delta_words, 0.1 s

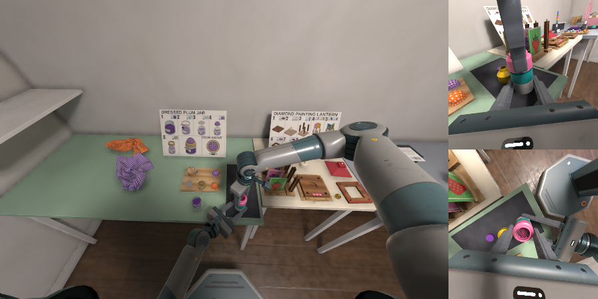R 80 661 331, 0 100 0, -66 0 -76, 53. L 79 729 330, 68 31 66, 70 0 -72, 50. Base. Camera 747, 0 71 71, 100 0 0

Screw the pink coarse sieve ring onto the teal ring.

R down 2 cw 34 close 3 L right 0 tipaway 0 close 9 B500500500
